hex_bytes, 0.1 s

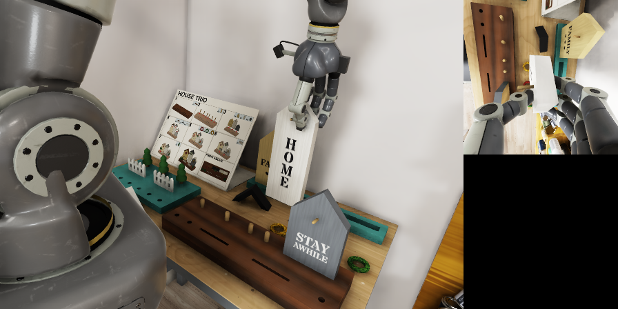R 189 163 663, 5 98 20, 61 -18 77, 18, tips 0 -22 176, 30 19 178, 0 19 178, -30 19 178. Base. Camera 492, 3 38 93, 100 -8 0

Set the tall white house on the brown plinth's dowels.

8006E27DB800800800FAD800800800800800800800800800800800800800800800
